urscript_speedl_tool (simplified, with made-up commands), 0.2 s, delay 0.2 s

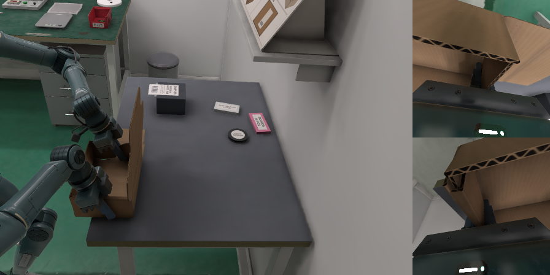R -197 763 601, 39 92 2, -4 -1 100, 13. L -210 767 830, 42 91 2, -4 0 100, 3. Base. Camera 1605, 5 63 78, 100 -8 0

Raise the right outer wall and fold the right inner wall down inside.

right: speedl(in_tool([0.008, -0.001, 0.018, 0.00, 0.00, 0.00]), a=5)
right: rq_move(226)
left: speedl(in_tool([0.000, 0.000, 0.000, 0.00, 0.00, 0.00]), a=5)
left: rq_move(246)
set_base([0.000, 0.000, 0.00])
